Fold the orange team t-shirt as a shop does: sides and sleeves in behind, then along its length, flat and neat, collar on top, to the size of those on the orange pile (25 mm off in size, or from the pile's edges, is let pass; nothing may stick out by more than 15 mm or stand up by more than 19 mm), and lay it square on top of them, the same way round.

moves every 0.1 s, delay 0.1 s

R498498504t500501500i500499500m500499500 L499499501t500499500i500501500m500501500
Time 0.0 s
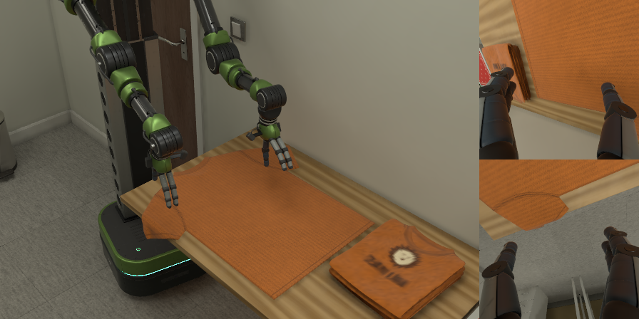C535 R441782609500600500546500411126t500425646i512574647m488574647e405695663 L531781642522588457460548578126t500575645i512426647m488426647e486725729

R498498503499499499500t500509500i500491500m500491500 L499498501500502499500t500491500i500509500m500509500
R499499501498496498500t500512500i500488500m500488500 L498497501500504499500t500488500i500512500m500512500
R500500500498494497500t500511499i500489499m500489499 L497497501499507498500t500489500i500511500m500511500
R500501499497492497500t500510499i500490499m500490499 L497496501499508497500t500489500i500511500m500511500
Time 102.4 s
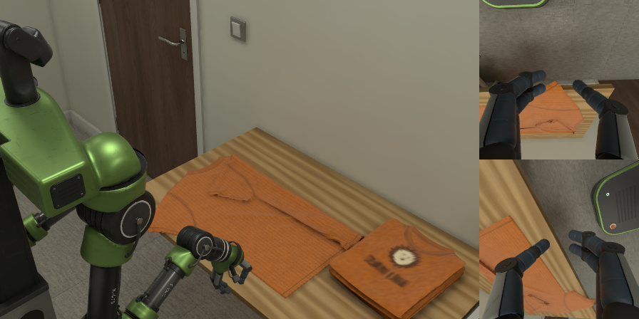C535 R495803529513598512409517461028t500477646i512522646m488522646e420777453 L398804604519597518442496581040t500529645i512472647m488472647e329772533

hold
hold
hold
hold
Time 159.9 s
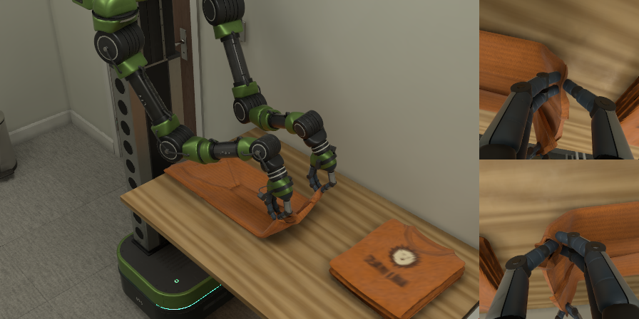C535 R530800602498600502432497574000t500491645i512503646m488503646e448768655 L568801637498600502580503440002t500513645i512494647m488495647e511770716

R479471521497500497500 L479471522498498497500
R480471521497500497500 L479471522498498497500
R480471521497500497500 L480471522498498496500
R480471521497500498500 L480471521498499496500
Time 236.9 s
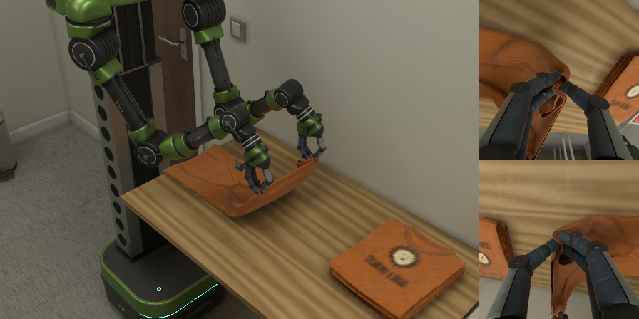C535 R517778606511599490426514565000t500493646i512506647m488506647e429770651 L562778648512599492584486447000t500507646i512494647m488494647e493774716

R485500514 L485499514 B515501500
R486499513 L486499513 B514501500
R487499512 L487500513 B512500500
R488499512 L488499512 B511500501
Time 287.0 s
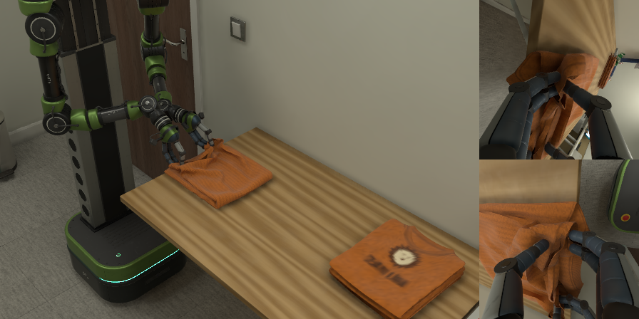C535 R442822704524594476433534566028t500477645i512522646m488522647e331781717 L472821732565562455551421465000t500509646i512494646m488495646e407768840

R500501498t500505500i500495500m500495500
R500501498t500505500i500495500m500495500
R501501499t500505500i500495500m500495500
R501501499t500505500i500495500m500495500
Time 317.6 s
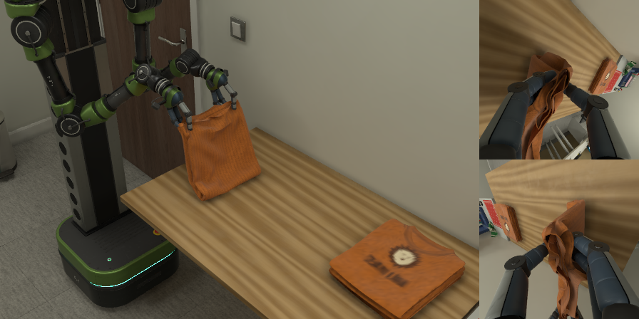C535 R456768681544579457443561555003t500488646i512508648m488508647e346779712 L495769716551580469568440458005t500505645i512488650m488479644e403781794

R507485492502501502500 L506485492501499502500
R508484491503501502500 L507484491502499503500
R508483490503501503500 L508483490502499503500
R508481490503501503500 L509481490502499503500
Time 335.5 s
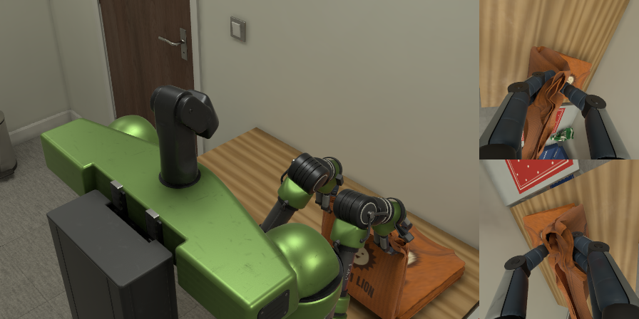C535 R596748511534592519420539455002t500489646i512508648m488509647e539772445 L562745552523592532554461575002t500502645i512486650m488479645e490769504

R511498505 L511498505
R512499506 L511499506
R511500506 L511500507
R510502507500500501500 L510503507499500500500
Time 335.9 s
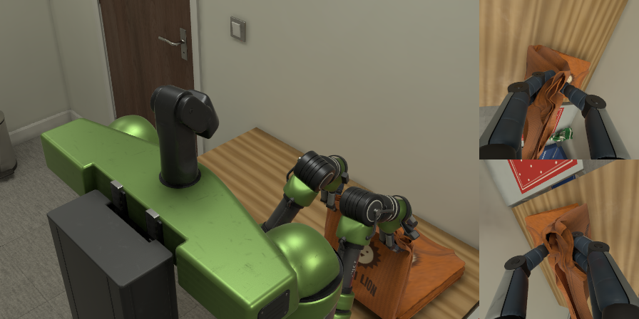C535 R600748513534592519420539455002t500489646i512508648m488509647e541771446 L566745553522592532554461575002t500502645i512486650m488479645e492768505

R510504508499500502500 L510505508498500501500
R510507508499500502500 L510508508498500501500
R511509508499500502500 L510510509498500501500
R510511508499500502500 L510511509498500501500
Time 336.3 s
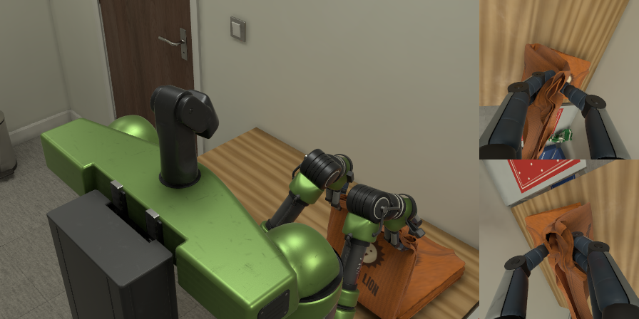C535 R604750515532593518419537454002t500489646i512508648m488509647e543769448 L570747556521593530554463576002t500502645i512486650m488479645e494766506

R510511509499500502500 L510511509497500501500
R511510509498500503500 L510511509497500502500
R512509509498500503500 L510510509497500502500
R512509510498500503500 L511509510497500502500
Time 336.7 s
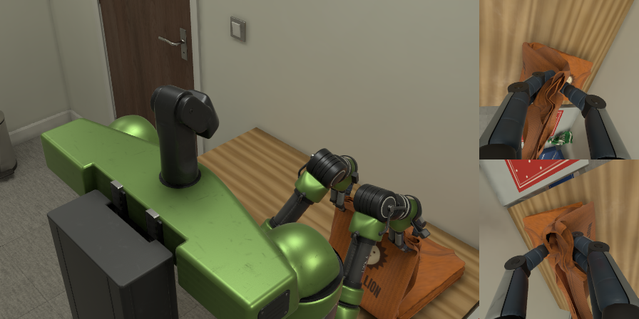C535 R607753518530594517418534454002t500489646i512508648m488509647e545768449 L573751559520594527555466577002t500502645i512486650m488479645e495765508

R511509510499500503500 L512509510497500502500
R511508509499500503500 L511508509
R511507509499500503500 L511507509498500501500
R510507508498500503500 L510507509497500501500
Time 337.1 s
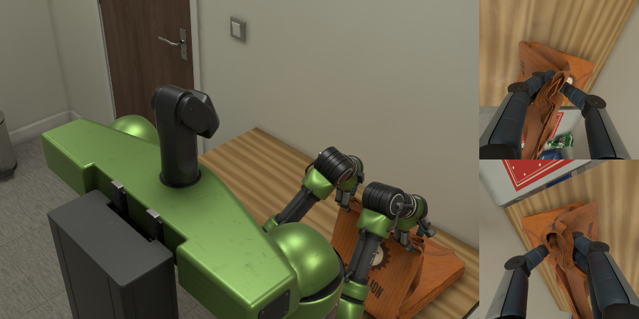C535 R611757522526595515417530453002t500489646i512508648m488509647e547766451 L577754562517596524556470578002t500502645i512486650m488479645e497763510

R510507508 L510507509497500502500
R509506508499500502500 L509507508497500502500
R509506507499500502500 L509505508
R508505506499500502500t500521490 L508505507498500501500
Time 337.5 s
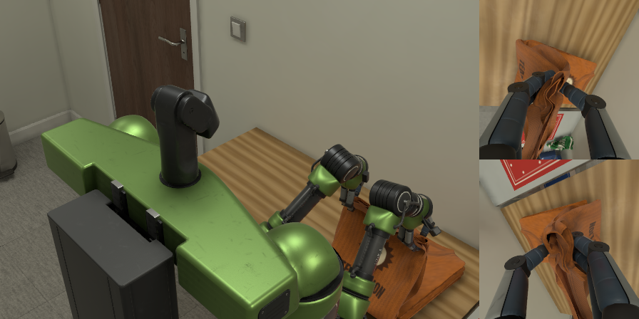C535 R615759525523596513416526453002t500489645i512508648m488509647e550764453 L581757565515597521556474579002t500502645i512486650m488479645e500761512

R507504506499499502500 L507505506498500501500
R506504506499499502500 L506504505
R505503505499500502500 L505503505
L503502503499500500500
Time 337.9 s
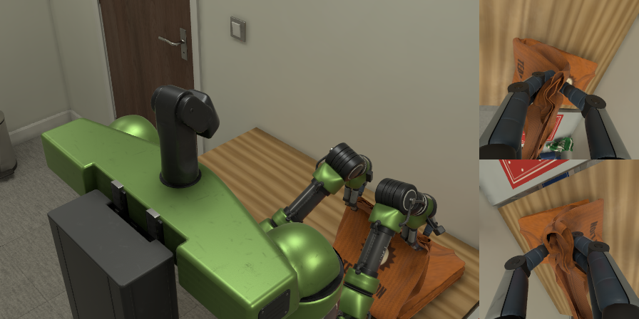C535 R617761527520597512416524452002t500489646i512508648m488509647e552763454 L583759567514597519557476579002t500502645i512486651m488479645e501759514

hold
L499499500
hold
hold
hold
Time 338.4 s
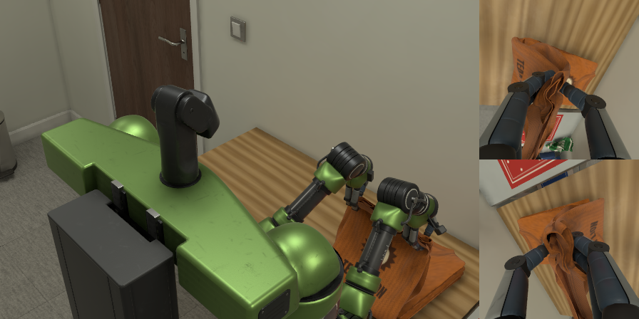C535 R618761527520597511415523452002t500489646i512508648m488509647e552762455 L584759568514597518557477579002t500502645i512486651m488479645e502759515

hold
R501499501 L501499501
R503499502499500501500 L503499502499500501500
R505499504 L505498504
R507499505499500502500 L507498506498500501500
R508499506 L508498507498500501500
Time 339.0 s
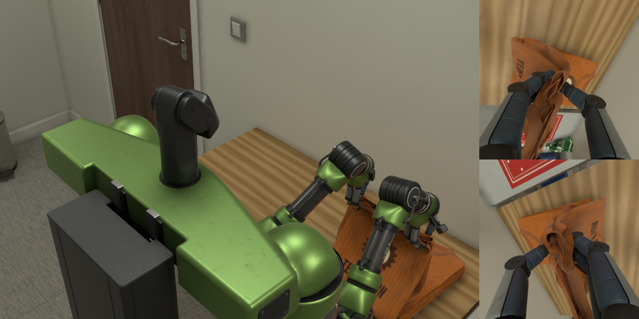C535 R619761528519598510415522452002t500489646i512508648m488509647e553761456 L585759569513598518557478579002t500502645i512486651m488479645e503758515

R508498507499500502500 L508499507498500501500
R509498507499499502500 L509498508498500501500
R509498508499499502500 L509498508498500501500
R509498508499500502500 L510498508498500502500
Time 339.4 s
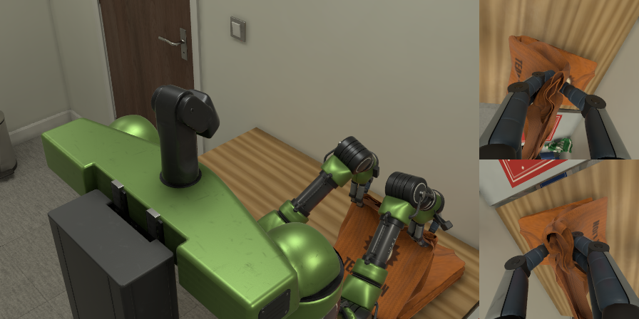C535 R622761531516598509414519452002t500489646i512508648m488509647e556758458 L588759572511598515557481580002t500501645i512486651m488479645e505755517

R509498508499500502500 L510498508498500502500
R509498507499500502500 L509498508
R508498506499500502500 L508498507498500501500
R507499505499500502500 L506499506
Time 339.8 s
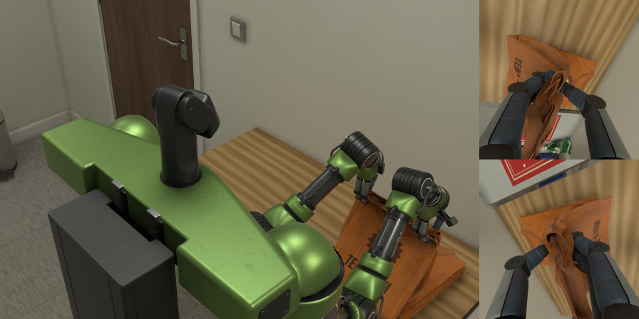C535 R626761533514599508414516451002t500489645i512508648m488509647e559755461 L592759574509599513558484580002t500501645i512486651m488479645e509750520

R505498504 L505498505i500529487
L503498503499499500500
R501499501
R500499500
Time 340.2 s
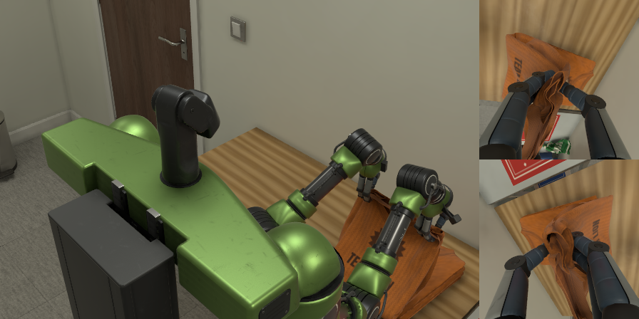C535 R627761535512599507414514451002t500489645i512508648m488509647e561753462 L594759576508599512558486581002t500501645i512486651m488479645e511748521

hold
L499499499
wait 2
R501501501499500501500 L501501501499500501500
R503504503499500502500 L503504503498500501500
R506506505498500503500 L506507506497500502500
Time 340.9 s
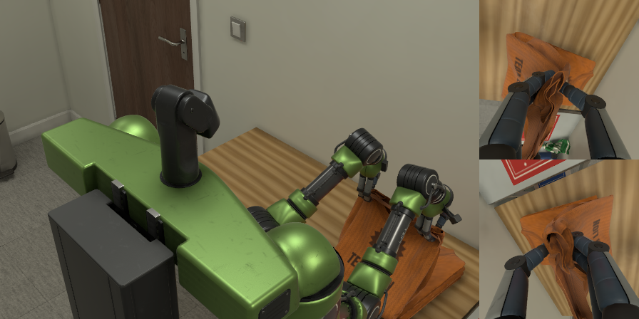C535 R628761535512599507414514451002t500489645i512508648m488509647e561752462 L594759576508599511557486581002t500501645i512486651m488479645e511747522

R508508507498500504500 L508509507496500502500
R510510508497500505500 L509510509496500503500
R511511509497500505500 L510511509495500503500
R511511509497500505500 L510512509495500503500
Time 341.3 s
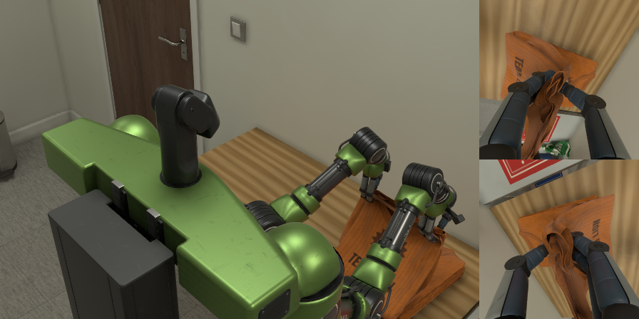C535 R630764537508600504413509451002t500489645i512508648m488509648e563749464 L597762578505600507558491581002t500501645i512486651m488479645e513744524

R511511509497500505500 L511512510495500503500
R510511509497500505500 L510511510495500503500
R510510508498500505500 L509510509495500503500
R508509507498500504500 L508509507496500502500
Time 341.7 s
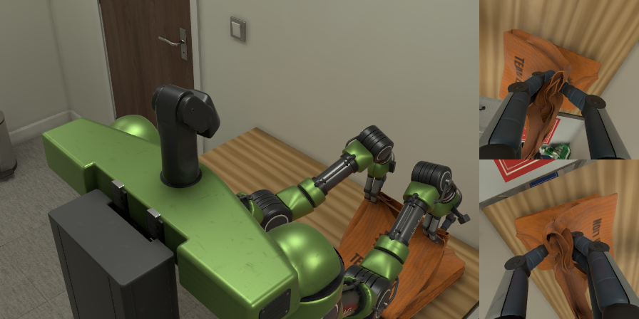C535 R634768540502600501413502451002t500489645i512508648m488509648e567743467 L600766582501600502558498582002t500501645i512486651m488479645e516737527

R507507505498500504500 L506507506497500502500
R504504503 L504505503
hold
hold
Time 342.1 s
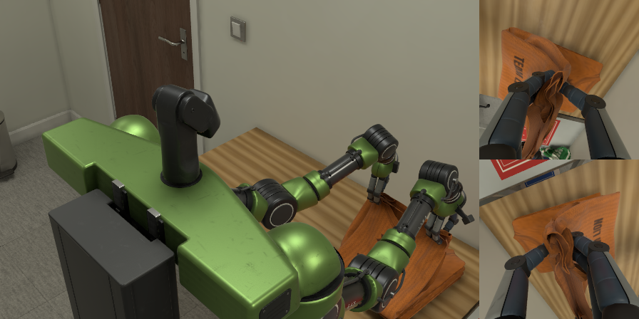C535 R637771542497600498413497451002t500489645i512509648m488509648e570738470 L603769584498600498558503581002t500501645i512486651m488479645e519731530

hold
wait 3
L498499499
R498499499 L497498498 B501500500
R497499498 L496498498 B502500500
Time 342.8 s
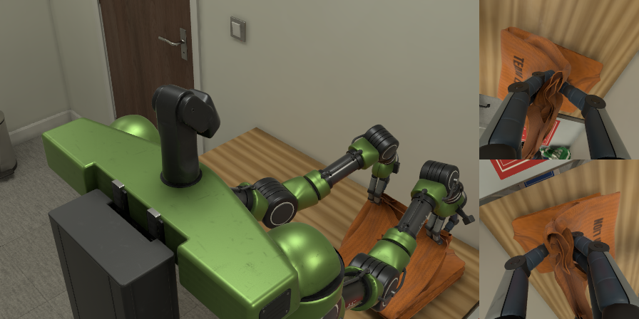C535 R637771543497600498413496451002t500489645i512509648m488509648e570738470 L603769584498600498558503581002t500501645i512486651m488479645e519731530

R496499497 L496499497 B503500500
R496499496 L495499496 B504500500
R495499495 L495499495 B505500500
R494499495 L494499494 B506500500
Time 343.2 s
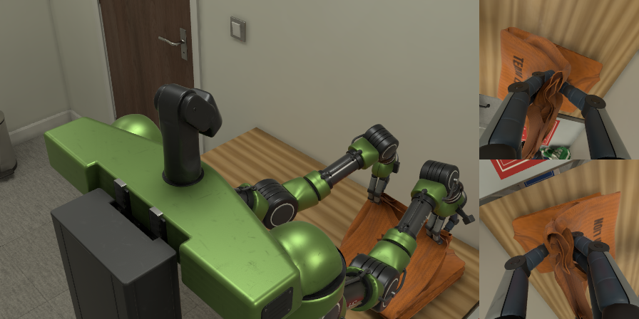C535 R637771543497600498413496451002t500489645i512509648m488509648e571739470 L603769584498600498558503581002t500501645i512486651m488479645e519732530

R493499494 L493499494 B506500500
R492499493 L492499493 B507500500
R491499492 L491499492 B508500500
R491499491 L491499491 B509500500
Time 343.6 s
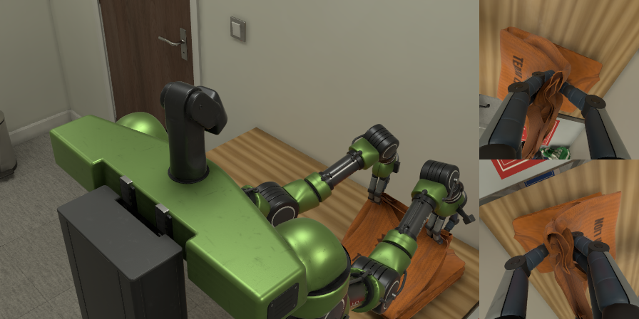C535 R637771543497600498413497451002t500489645i512509648m488509648e571741471 L603769584498600498558503581002t500501645i512486651m488479645e520735531

R490499491 L490499491 B509500500
R490499490 L489499491 B510500500
R489498489 L488499490 B511500500
R488499489 L488499489 B512500500
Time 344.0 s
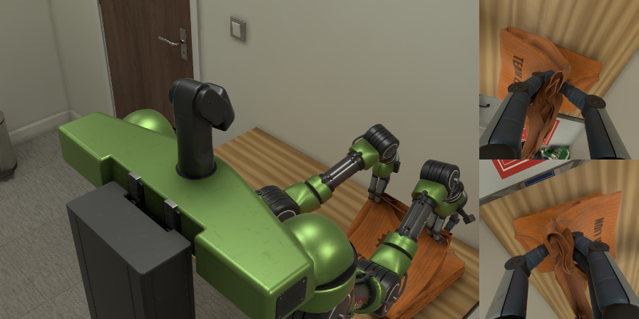C535 R637771543497600498413497451002t500489645i512509648m488509648e573745472 L604769584499600498558503581002t500501645i512486651m488479645e521739532

R487499489 L487500488 B512500500
R487500488 L487499488 B512500500
R486499487 L486499487 B513500500
R486499486 L485498487 B514500501
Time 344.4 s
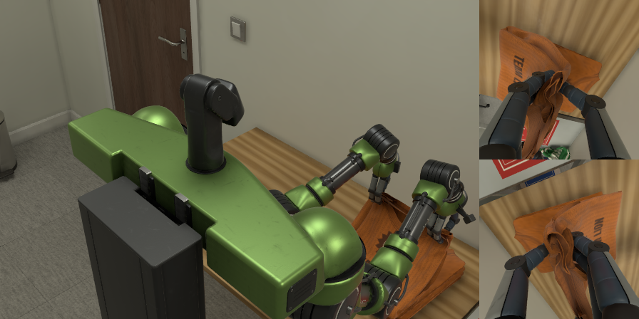C535 R638771543497600498413497451002t500489645i512509648m488509648e574749473 L604769585499600498558503581002t500501645i512486651m488479645e523744533

R485499486 L485499487 B514500501
R485499486 L485500487499500501500 B515500500
R484499485 L484500485 B515500500
R484499485 L484499485 B516500500
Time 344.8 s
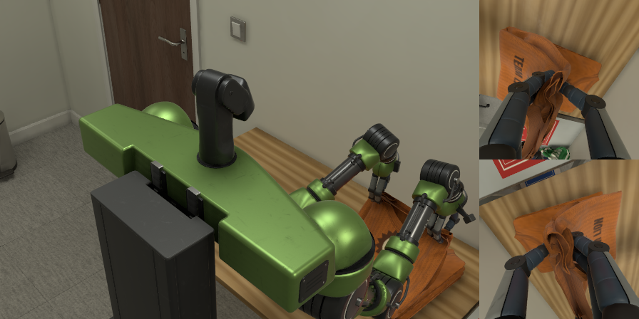C535 R638771544497600498413497451002t500489645i512509648m488509648e576753474 L604769585498600498558503581002t500501645i512486651m488479645e524748535

R484499485 L483499484 B516500500
R483499485 L483498484500500500500 B516500500
R483499484 L483500484 B516500500
R482499484 L483499484 B517500500
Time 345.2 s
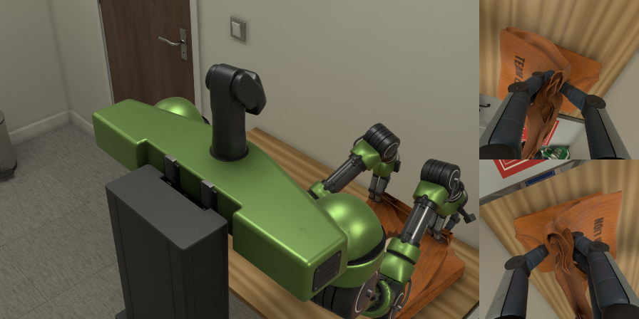C535 R638771544497600498413497451002t500489645i512509648m488509648e578757476 L604769585498600497558503581002t500501645i512486651m488479645e526753538

R483499484 L483499484 B517500500
R483500484 L483499484 B517500500
R483499483 L482499484 B517500500
R482499483 L482499484 B517500500
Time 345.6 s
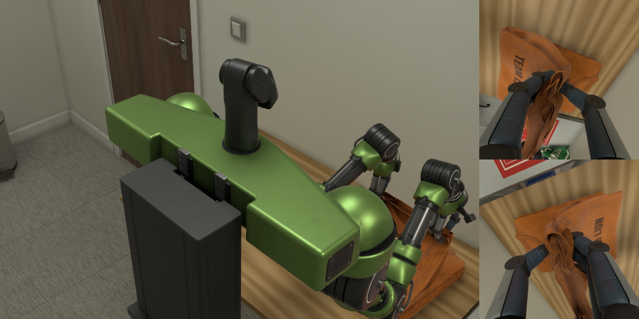C535 R638771544497600498413497451002t500489645i512509648m488509648e580761478 L604769585498600497558503581002t500501645i512486651m488479645e528757540

R482499483 L482499483 B517500500
R482500483 L482499483 B517500500
R482499484 L482499483 B517500500
R483499484 L483500484 B517500501
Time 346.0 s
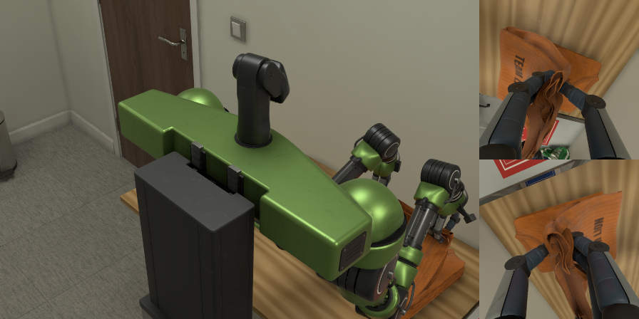C535 R638771544497600498413497451002t500489645i512509648m488509648e583765479 L604769585498600497558503581002t500501645i512486651m488479645e530761542

R483499484 L483499484 B517500501
R483499484 L483499485 B517500500
R483499484 L483499484 B516500500
R483499484 L483500484 B516500500
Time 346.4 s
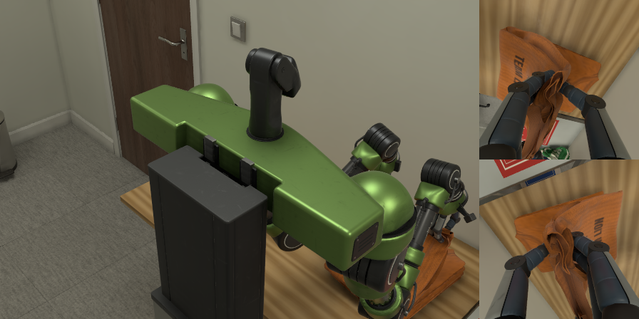C535 R638771544497600498413497451002t500489645i512509648m488509648e585768481 L604769585498600497558503582002t500501645i512486651m488479645e532764544

R483499485 L483499484 B515500500
R484499485 L484499485 B515500500
R484500485 L484499486 B515500500
R485499486 L485499486 B515500500
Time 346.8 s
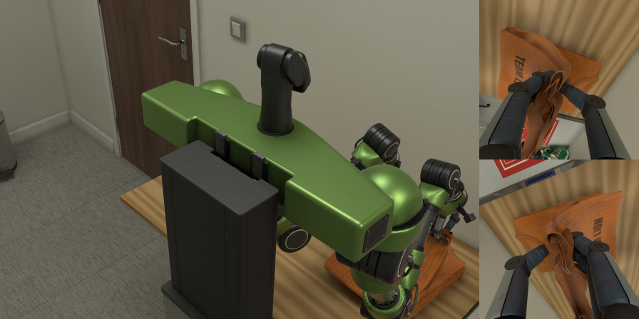C535 R638771544497600498413497451002t500489645i512509648m488509648e587770482 L604769585498600497558503582002t500501645i512486651m488479645e533767546

R486500486 L485500487 B514500500
R486499487 L486499487 B513500500
R486499487 L486499487 B512500500
R486499488 L486499487 B512500500
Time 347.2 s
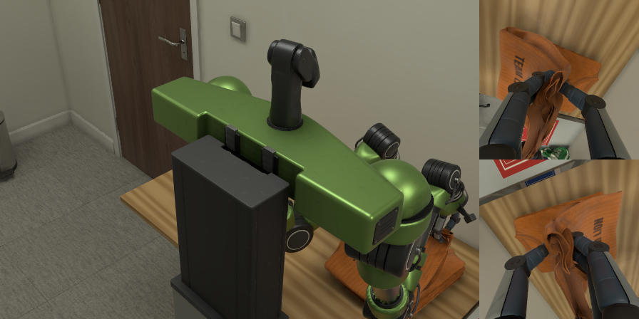C535 R638771544497600498413496451002t500489645i512509648m488509648e588773483 L604769585498600497558503582002t500501645i512486651m488479645e534769548

R487499488 L487499488 B512500500
R488500489 L489500490 B511500500
R490499490 L490500490 B510500500
R490499490 L490499490 B509500500
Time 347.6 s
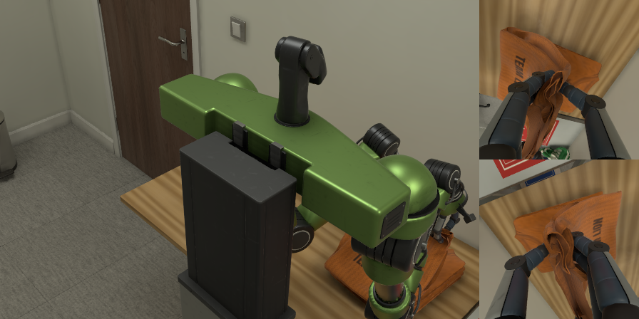C535 R638771544497600498413497451002t500489645i512509648m488509648e590774484 L604769585498600497558503582002t500501645i512486651m488479645e535771550

R490499491 L490499491 B509500500
R490499491 L490499491 B508500500
R492499493 L491499493 B507500501
R493499493 L492499493 B506500501
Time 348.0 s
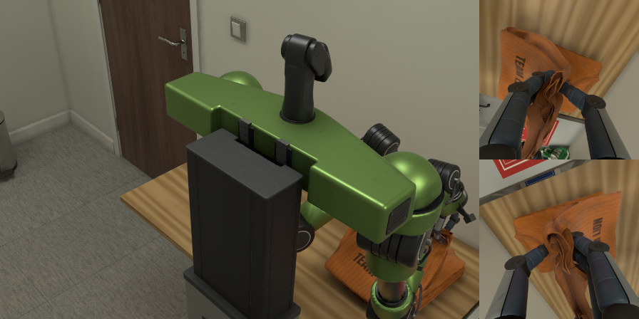C535 R638771544497600498413497451002t500489645i512509648m488509648e591775484 L604769585498600497558504582002t500501645i512486651m488479645e536772551

R493499494 L493499494 B506500500
R494500494 L494499494 B505500500
R495499495 L495499496 B504500500
R496499496 L496499496 B503500500
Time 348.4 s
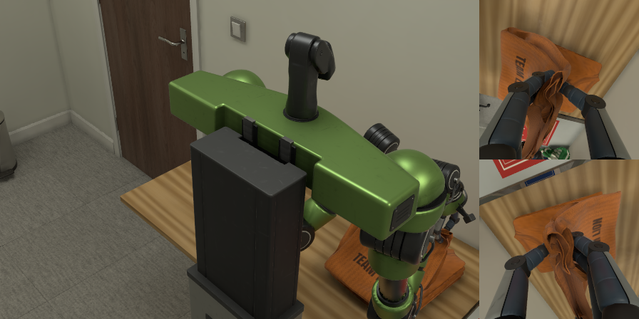C535 R638771544497600498413496451002t500489645i512509648m488509648e592776484 L604769585498600497558504582002t500501645i512486651m488479645e536773552

R496499497 L496499497 B502500500
B501500500
hold
hold
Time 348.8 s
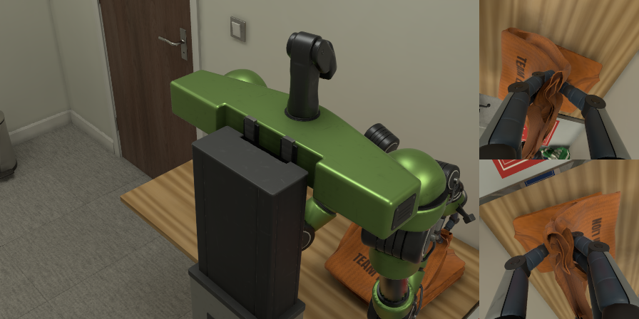C535 R637771543497600498413496451002t500489645i512509648m488509648e592776484 L603769585498600497558504582002t500501645i512486651m488479645e536773552

hold
R502502501499500501500 L502502501499500501500
R504504503499500502500 L504504503498500501500
R507506504498500504500 L506506505496500502500
R508507505498500504500 L508508506496500502500
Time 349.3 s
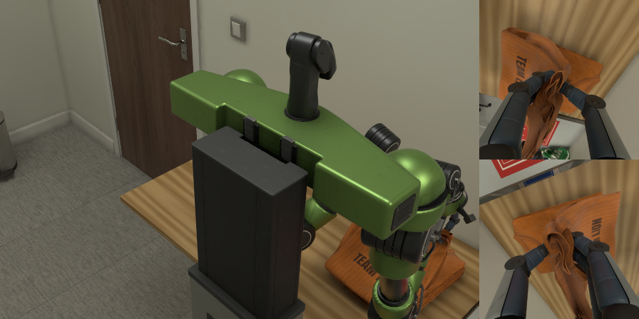C535 R638772544496600497413495451002t500489645i512509648m488509648e592776485 L604770585497600496558505582002t500501645i512486651m488479645e537773552

R509508506497500505500 L509510506495500503500
R510510507497500505500 L510511507495500503500
R510511507497500506500 L511511508494500504500
R511512508497500506500 L511513508494500504500
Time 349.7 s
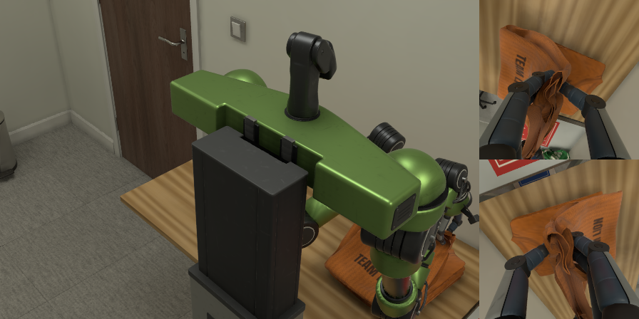C535 R641775546490599494414488451002t500489645i512509648m488509648e595775487 L607773587493599490557512581002t500501645i512486651m488479645e539772554

R512513508496500507500 L511514509494500504500
R512515509496500507500 L512515509493500504500t500482490
R512515509496500507500 L512516509493500504500
R512517509496500507500 L512517510493500505500
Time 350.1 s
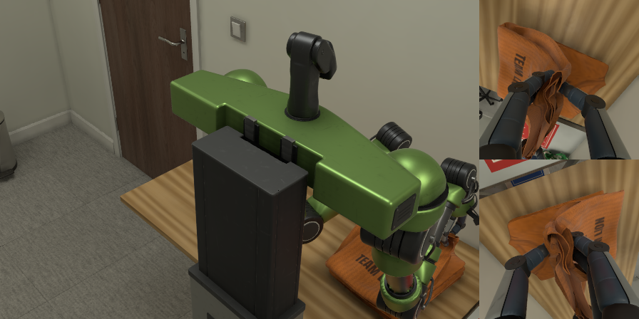C535 R645780549482598490415479452002t500489645i512509648m488509648e598773490 L611778590488598483557521580002t500501645i512486651m488479645e542770557

R512517509496500507500 L512518510493500505500
R512518509496500507500 L512519510493500505500
R512518509496500507500 L511520510493500504500
R512519509496500508500 L511520509493500504500
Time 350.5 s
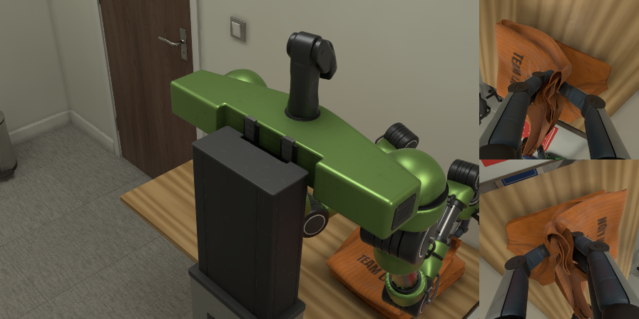C535 R649786552474595485417470453002t500489645i512509648m488509648e602771493 L615784593482595475555531578002t500501644i512486651m488479645e546767561

R511520509496500508500 L511520509493500504500
R511520508496500507500 L511521509493500504500
R510519508496500507500 L510520509493500504500
R510519507496500507500 L509520508493500504500
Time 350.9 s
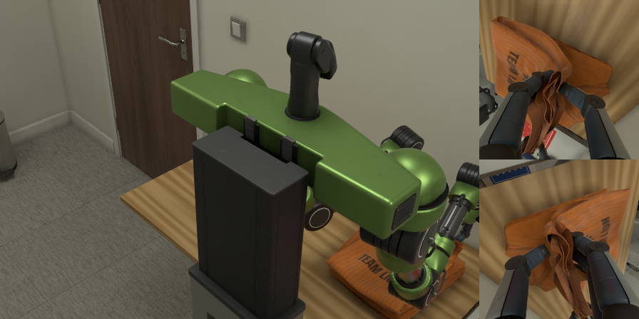C535 R653792555466592480420460454002t500489645i512509648m488509648e606768496 L619791596477592468553540575002t500501644i512486651m488479645e550764564

R509518507496500507500 L508519507494500504500
R508517507497500506500 L507518506494500504500
R507516506497500506500 L507517506494500504500
R506515505497500506500 L506516506494500504500
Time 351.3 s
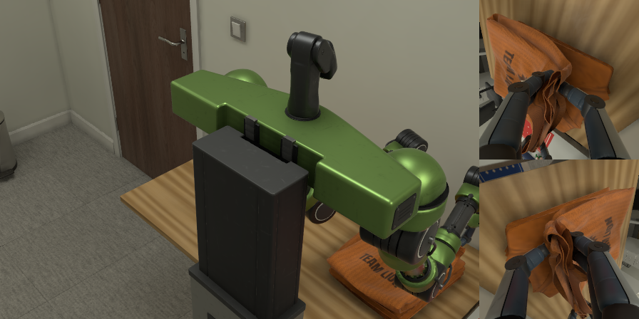C535 R656798557459588476424452456002t500489645i512509648m488509648e610765499 L622798598472588461551548571002t500500644i512486651m488479645e553760567

R506513505497500506500 L506514506495500504500
R505512504497501505500 L505513505495499503500
R504511503497501505500 L504511503496499503500m500507498
R503509502498500504500 L503510502496500502500
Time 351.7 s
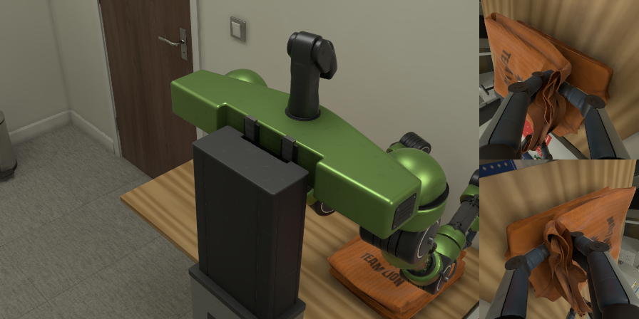C535 R658802559453584473427446458002t500489645i512509648m488509648e614761502 L624802600469584456549554569001t500500644i512486651m488479645e557756571

R502506501 L501506501
hold
hold
hold
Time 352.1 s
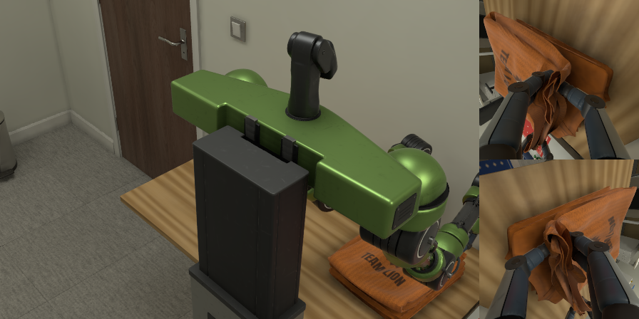C535 R659805559450582472429443459002t500489645i512509648m488509648e616759504 L625805601467582453548557567001t500500644i512485651m488479645e559754572

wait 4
R500501500 L500501500
R501503501499500501500 L500504501499500501500
R502505502 L501506502
R503506503499500501500 L501508502498500501500
